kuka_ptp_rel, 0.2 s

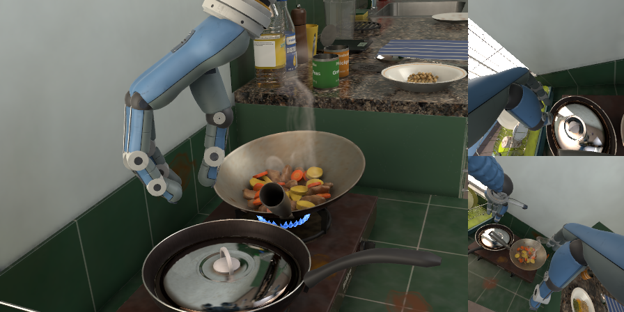R joints 153 50 40 127 -95 -57 71, 589 -285 471, 0 0 -100, 100 0 0, 154, tips 26 -17 196, 37 167 199, 7 168 200, -22 168 194. L joints 117 -23 2 60 -34 -44 79, 857 82 243, -10 5 -99, -81 -58 5, 24, tips 27 -50 197, 37 -99 199, 7 -101 200, -22 -102 194. Torso joints 290. Camera 492 677 551, 41 -83 -38, -91 -41 -7

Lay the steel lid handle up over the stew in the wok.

L: PTP_REL {A1 -5.19, A2 0.15, A3 2.51, A4 -6.53, A5 -5.16, A6 -5.96, A7 5.10}
L: GRIP(28.0)
L: SET_thumb({thumb_x -1.0, thumb_y 8.4, thumb_z 2.1})
L: SET_index({index_x 0.0, index_y -5.3, index_z 1.1})
L: SET_middle({middle_x 0.0, middle_y -2.5, middle_z 0.4})
